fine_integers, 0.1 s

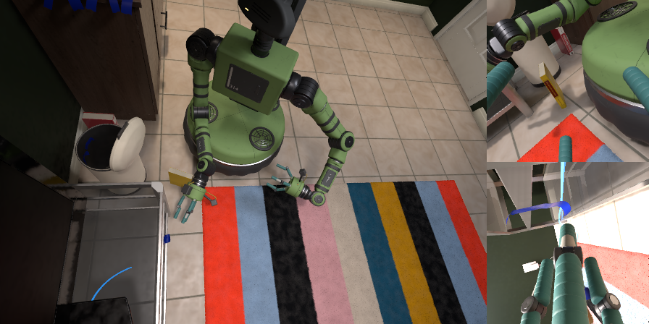R 625 -15 276, 95 0 -31, -28 -47 -84, 38. L 295 261 311, -9 -99 -7, -100 8 5, 102. Camera 785 84 1318, -44 3 -90, -36 91 21
62512,-1533,27594,-18413,11118,-13348,3805,29545,26147,31145,12202,-12617,10774,10200

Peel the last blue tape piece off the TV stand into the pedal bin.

63213,-1936,27294,-18417,11119,-13347,3805,29544,26132,31063,12201,-12615,10774,10200
